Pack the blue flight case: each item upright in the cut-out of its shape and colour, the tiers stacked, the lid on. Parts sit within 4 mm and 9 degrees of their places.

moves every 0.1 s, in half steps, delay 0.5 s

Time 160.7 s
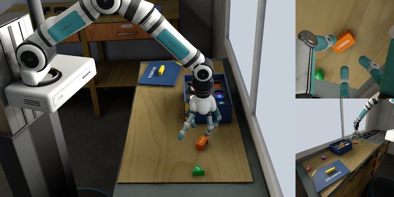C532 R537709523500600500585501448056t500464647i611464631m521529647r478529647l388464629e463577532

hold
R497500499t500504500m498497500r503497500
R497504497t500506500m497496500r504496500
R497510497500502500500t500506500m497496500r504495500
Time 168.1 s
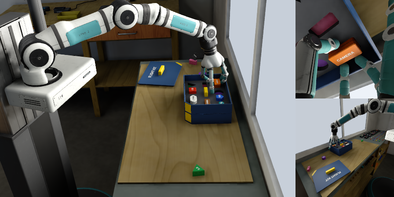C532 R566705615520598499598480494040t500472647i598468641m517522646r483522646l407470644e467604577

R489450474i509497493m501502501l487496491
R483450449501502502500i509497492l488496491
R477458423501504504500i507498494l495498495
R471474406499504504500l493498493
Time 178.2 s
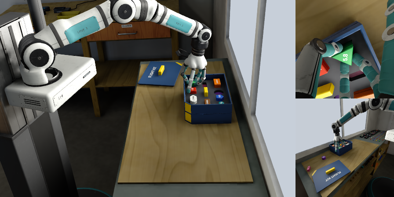C532 R537706618481598503598518506026t500480646i597469642m513517647r487517647l411471645e465599578

Rt500496501
Rr501498500
Rt500497502
Rt500497502
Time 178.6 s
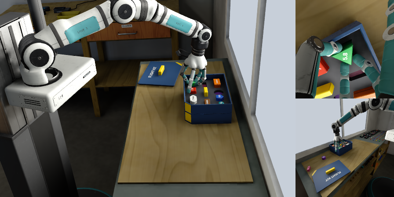C532 R537706618481598503598518506032t500477645i598468642m515519646r485521646l409471644e465599578

hold
Rt500495502i502499499m501501500r500501500l497499499
R495490497t500494501i509497494m501502500r499502500l488496493
R495476497t500493502i509497493l487496492
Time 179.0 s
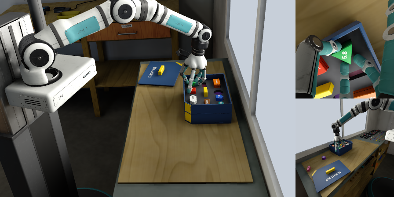C532 R537706618481598503598518506032t500476645i598468642m515520647r486519646l409471644e465599578

R496458499i506498495l488496491
R496444499t500495501i504499497l489496491
R496446499t500499500i510497491l491497492
R497458499t500503499i510497491
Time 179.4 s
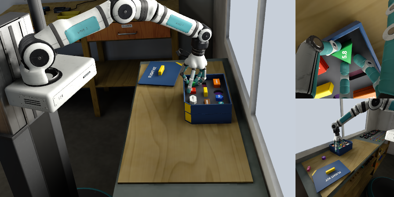C532 R537705618481598503598518506034t500475646i600467640m515520646r486520646l405469643e465598578

R497476499t500504499i507498494l496499497
hold
R497496499i504499496
Ri502499498
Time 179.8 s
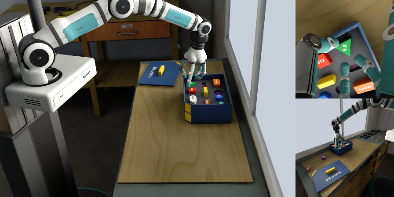C532 R537696618482598503598518506040t500469648i606466636m516522647r485521646l391465632e463592577

hold
Ri502499498 B499503500
Ri501499499 B497508500
B495514500
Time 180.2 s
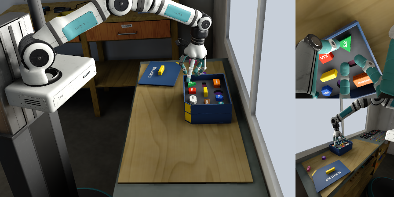C532 R537693618481598503598518506037t500473647i612464631m516522647r485521646l387464629e463591577

B493521500
B490527500
B488533500
B487538500
B486541500
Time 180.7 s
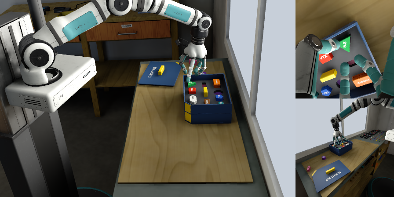C532 R537693620481598503598518506037t500473647i613463629m516522647r485521646l387464629e463591580

B484544500
B483546500
B483548500
B483548501
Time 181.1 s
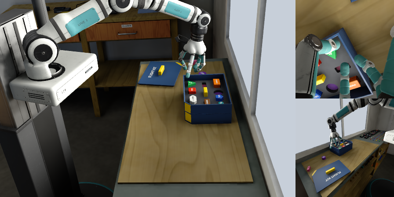C532 R538693634481598503598518506037t500473647i613463629m516522647r485521646l387464629e464591595

B484547501
B484545500
B485543500
B486539500
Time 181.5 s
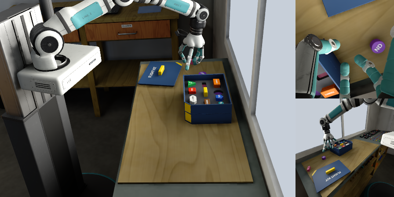C532 R539693655481598503598518506037t500473647i613463629m516522647r485521646l387464629e465591616

B488535500
B489530500
B491524500
B494517500
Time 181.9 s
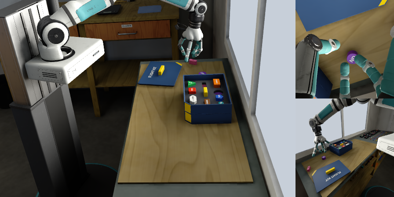C532 R540693676481598503598518506037t500473647i613463629m516522647r485521646l387464629e466591637

B496511500
hold
hold
hold
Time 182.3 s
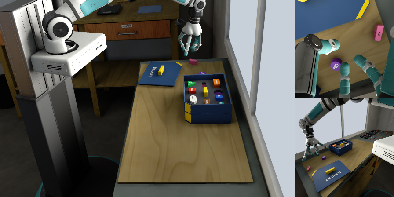C532 R541693692481598503598518506037t500473647i613463629m516522647r485521646l387464629e467591651

hold
hold
R500498506499490498500
R504498513500476494500
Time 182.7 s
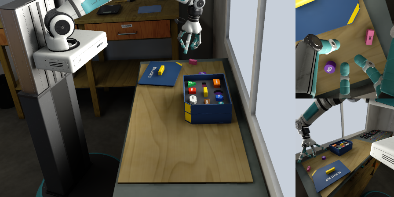C532 R541693696481598503598518506037t500473647i613463629m516522647r485521646l387464629e467591654

R508502523501462491500
R510506530501452489500
R514516535500444487500
R514526537502438487500
